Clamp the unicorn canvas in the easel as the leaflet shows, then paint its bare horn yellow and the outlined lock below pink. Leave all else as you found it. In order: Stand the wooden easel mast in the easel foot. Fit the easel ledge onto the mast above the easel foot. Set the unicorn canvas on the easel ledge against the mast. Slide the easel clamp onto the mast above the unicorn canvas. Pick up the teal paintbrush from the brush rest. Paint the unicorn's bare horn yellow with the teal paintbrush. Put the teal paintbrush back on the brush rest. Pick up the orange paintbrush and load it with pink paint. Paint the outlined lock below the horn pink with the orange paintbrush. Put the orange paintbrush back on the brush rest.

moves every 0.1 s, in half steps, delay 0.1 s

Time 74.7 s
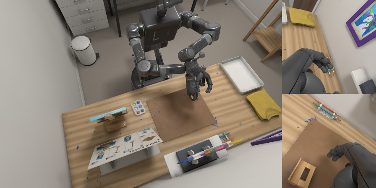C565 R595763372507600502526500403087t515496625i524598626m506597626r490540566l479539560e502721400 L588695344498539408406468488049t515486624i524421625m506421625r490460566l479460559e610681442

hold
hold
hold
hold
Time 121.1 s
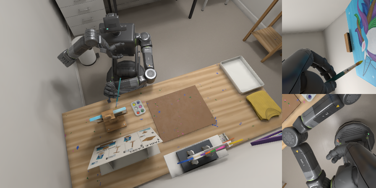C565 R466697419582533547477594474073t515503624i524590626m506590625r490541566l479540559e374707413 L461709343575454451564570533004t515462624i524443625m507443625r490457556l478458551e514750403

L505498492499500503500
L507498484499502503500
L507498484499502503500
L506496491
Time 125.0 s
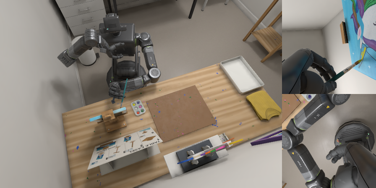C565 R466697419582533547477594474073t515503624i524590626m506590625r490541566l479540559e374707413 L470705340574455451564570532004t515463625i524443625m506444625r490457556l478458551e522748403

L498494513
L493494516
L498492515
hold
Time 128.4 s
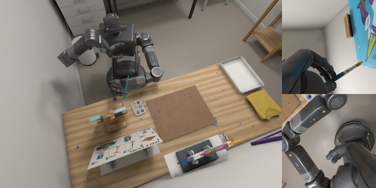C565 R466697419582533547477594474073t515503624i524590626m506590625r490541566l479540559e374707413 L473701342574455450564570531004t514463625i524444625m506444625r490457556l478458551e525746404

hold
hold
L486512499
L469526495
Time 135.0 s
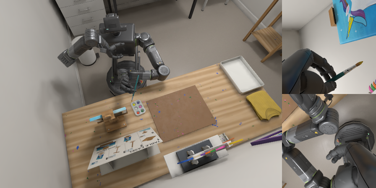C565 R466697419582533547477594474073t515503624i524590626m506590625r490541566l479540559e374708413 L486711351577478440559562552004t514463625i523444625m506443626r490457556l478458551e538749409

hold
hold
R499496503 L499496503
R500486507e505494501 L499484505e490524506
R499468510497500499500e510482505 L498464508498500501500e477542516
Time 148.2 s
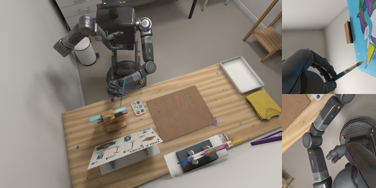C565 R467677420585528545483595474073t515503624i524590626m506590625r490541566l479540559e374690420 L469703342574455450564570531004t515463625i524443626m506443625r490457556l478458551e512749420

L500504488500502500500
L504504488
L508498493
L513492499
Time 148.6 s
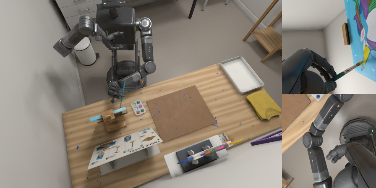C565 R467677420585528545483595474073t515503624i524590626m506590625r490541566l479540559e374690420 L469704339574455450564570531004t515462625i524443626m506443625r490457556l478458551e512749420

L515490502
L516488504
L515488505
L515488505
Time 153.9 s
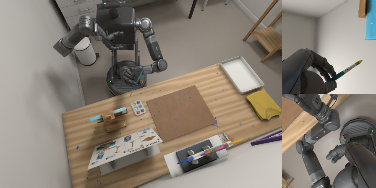C565 R467676420585528545483595474073t515503624i524590626m506590625r490541566l479540559e374690420 L491701358571477434554578531004t515462625i524443625m506443625r490457556l478458551e535754429

L606530520514512534500e579510557
R499498503 L603538515514508534500e571508560
L598546511514504534500e561508559
L595550506512500535500e552504555
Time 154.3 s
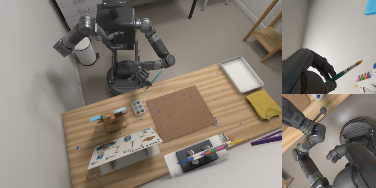C565 R467677420585528545482595474073t515503624i524590626m506590625r490541566l479540559e374690420 L515710361568503426535587536004t515462625i524443625m506443625r490457556l478458551e555756444

L593556502513498537500
L589558500515494536500
L584560500516492535500
L583560501518490534500
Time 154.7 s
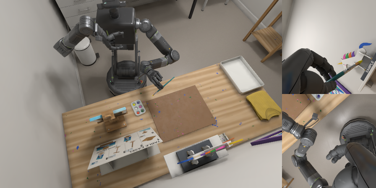C565 R467677420585528545482595474073t515503624i524590626m506590625r490541566l479540559e374690420 L531721361566525429514589544004t515462625i524443625m506443625r490457556l478458551e562756452

L581560502520488532500e528492534
L577558503521488531500e527488528
L575556504521486531500e524488528
L576556505523486530500
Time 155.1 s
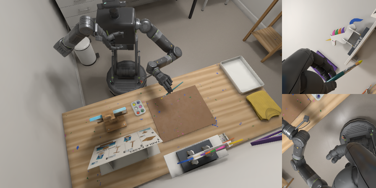C565 R467677420585528545482595474073t515503624i524590626m506590625r490541566l479540559e374690420 L548735362562549439490582556004t515462625i524443625m506443625r490457556l478458551e568755459

L575552508522486529500
L574554511524488528500
L574552514525488529500
L575550515527488528500
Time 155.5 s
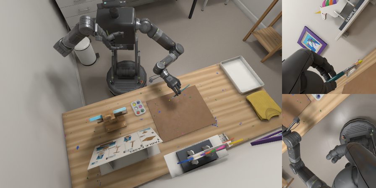C565 R467677420585528545482595474073t515503624i524590626m506590625r490541566l479540559e374690420 L563748364555570454469568566004t515462625i524443625m506443625r490457556l478458551e572753465

L576548517526488527500e525470522
L570542518524490525500e522472521
L546526514517494516500
hold
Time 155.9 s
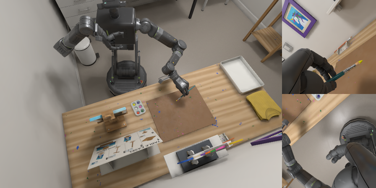C565 R467677420585528545482595474073t515503624i524590626m506590625r490541566l479540559e374690420 L578758368543586472452548574004t515462625i524443625m506443625r490457556l478458551e577748470

hold
hold
hold
hold
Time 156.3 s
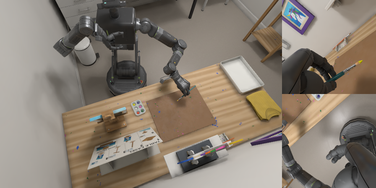C565 R467677420585528545482595474073t515503624i524590626m506590625r490541566l479540559e374690420 L579759368542586473452547574004t515462625i524443625m506443625r490457556l478458551e577747471

L496496500
hold
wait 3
B500504498
B501512494
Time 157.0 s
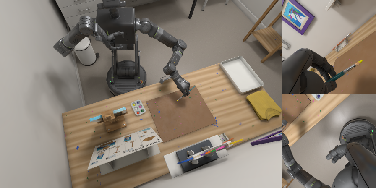C565 R467677420585528545482595474073t515503624i524590626m506590625r490541566l479540559e374690420 L578759368542586473452547574004t515462625i524443625m506443625r490457556l478458551e577747470

B502522488
B502531484
Lt502490497 B502539480
B503546477
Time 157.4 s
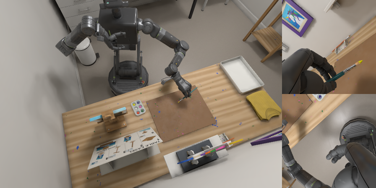C565 R472677419586528543482595475073t515503624i524590626m506590625r490541566l479540559e379690422 L581759364542586472454547575004t515462625i524443625m506443625r490457556l478458551e583747466

B504552473
B505557471
B505561468
B506563467
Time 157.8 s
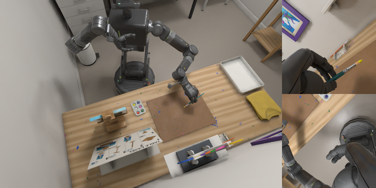C565 R486677415589528536480595476073t515503624i524590626m506590625r490541566l479540559e394690425 L591759352540586468460547579004t516462625i524443625m506443625r490457556l478458551e601747454

B506566465
B506565466
B505564467
B505561469
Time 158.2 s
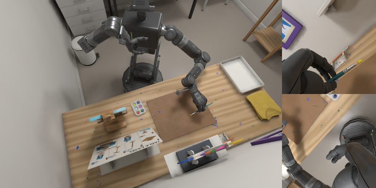C565 R504677409592528527478595478073t515503624i524590626m506590625r490541566l479540559e413690428 L603759335536586465468547582004t516462625i524443625m506443625r490457556l478458551e621747436

B505557470
B504552473
B503546476
B503539480
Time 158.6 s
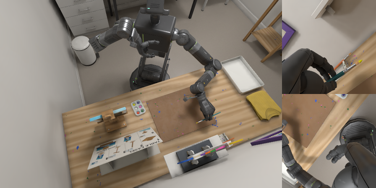C565 R519677401594528519476595480073t515503624i524590626m506590625r490541566l479540559e429690428 L611759320533586462475547585004t516462625i524443625m506443625r490457556l478458551e638747419

B503531484
B502523488
B501514493
hold
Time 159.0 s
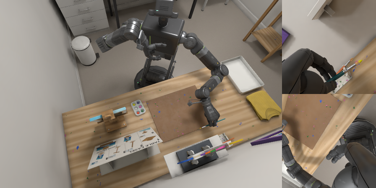C565 R528677397595528515475595481073t515503624i524590626m506590625r490541566l479540559e439690428 L615759311531586460479547586004t516462625i524443625m506443625r490457556l478458551e647747408

hold
hold
hold
hold
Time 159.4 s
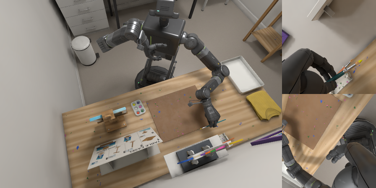C565 R528676397595528514475595481073t515503624i524590626m506590625r490541566l479540559e440690428 L615759310531586460480547586004t516462625i524443625m506443625r490457556l478458551e648747407

Lt500490497
hold
hold
R498498504 L528512481505502511500
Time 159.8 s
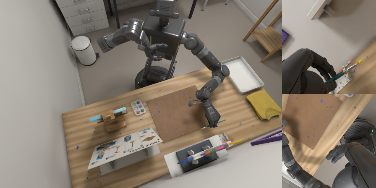C565 R529677396595528514475595481073t515503624i524590626m506590625r490541566l479540559e440690428 L616759310531586460479547586004t515462625i524443625m506443625r490457556l478458551e648747407

L557528459509504523500
L571536440512502528500
L562532432516496526500
L549530426520488521500
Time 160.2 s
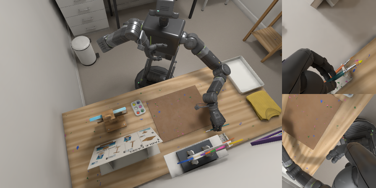C565 R529677396595528514475595481073t515503624i524590626m506590625r490541566l479540559e441690428 L624764303520591465476539589004t515462625i524443625m506443625r490457556l478458551e650746408

L535526430521486515500
L515516456512490509500
hold
L501498502
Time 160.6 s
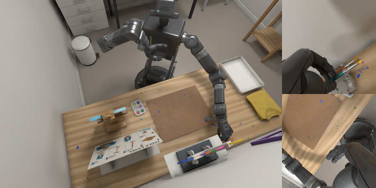C565 R528677396595528514475595482073t515503624i524590626m506590625r490541566l479540559e440690428 L631770290510597478465524590004t515462625i524443625m506443625r490457556l478458551e640747397

hold
hold
L499514503502494499500
L499528503502490499500
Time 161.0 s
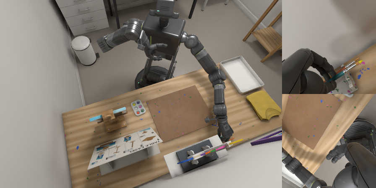C565 R529677396595528514475595481073t515503624i524590626m506590625r490541566l479540559e440690428 L632770290511597478464525590004t515462625i524443625m506443625r490457556l478458551e639747397

L499534503501490497500
L502526503499492498500
L499520503
L499514503
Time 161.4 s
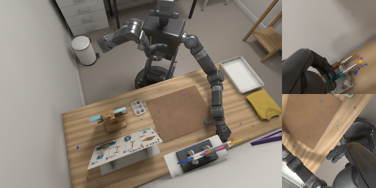C565 R528677396595528514475595482073t515503624i524590626m506590625r490541566l479540559e440690428 L632777290513597479459524588004t515462625i524443625m506443625r490457556l478458551e637750397

hold
L499502503
Lt502489496i499503499
hold
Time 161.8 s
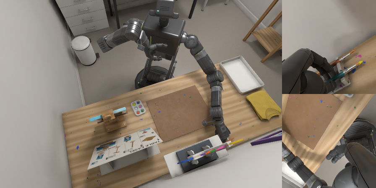C565 R528677396595528514475595481073t515503624i524590626m506590625r490541566l479540559e440690428 L632779290513597479458524588004t515462625i524443625m506443625r490457556l478458551e637751398

hold
L497496511
L494494518
L493494523
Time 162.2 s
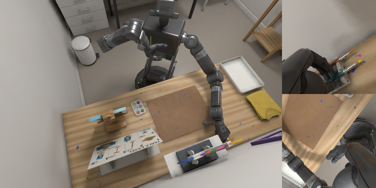C565 R528677396595528514475595481073t515503624i524590626m506590625r490541566l479540559e440690428 L632779291513597479458524588004t515462624i524443625m506443625r490457556l478458551e637751398

L491494524t501491497i499505499m499505498
L491498524
L492498521
L495496515
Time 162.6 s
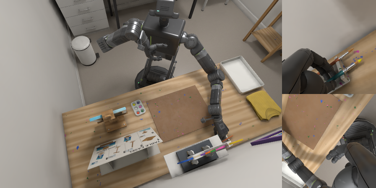C565 R528677396595528514475595481073t515503624i524590626m506590625r490541566l479540559e440690428 L630779295513597479458525588004t515462624i524442626m506443626r490457556l478458551e640751401

hold
L499496503502500499500
hold
hold
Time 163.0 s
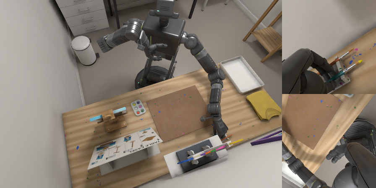C565 R528677396595528514475595481073t515503624i524590626m506590625r490541566l479540559e440690428 L630779297513597479458524588004t515462624i524443626m506443626r490457556l478458551e641751402

Lt500495499i500503499m500502499
Lt501500500i500500501m500501500
Lt500501500i500499500m500499500
Lt500501500i500498500m500498500
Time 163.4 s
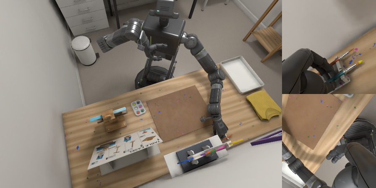C565 R528677396595528514475595481073t515503624i524590626m506590625r490541566l479540559e440690428 L630779297513597480458524588005t515463625i524442626m506442626r490457556l478458551e641751402

Lt500502499i500497499m500497499
Lt500502500i500497500m500497500
Lt500507500i500494500m500494500r500501502l501502502
Lr500502506l500501503
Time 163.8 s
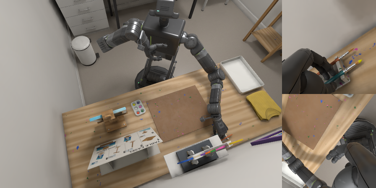C565 R528677396595528514475595481073t515503624i524590626m506590625r490541566l479540559e440690428 L630779297513597480458524588010t515465624i524439626m506439625r490457556l478458551e641751402

Lr500501505l501502505
Li500499500r500501503l500501504
Lr500500502
Lr500500502l500500502
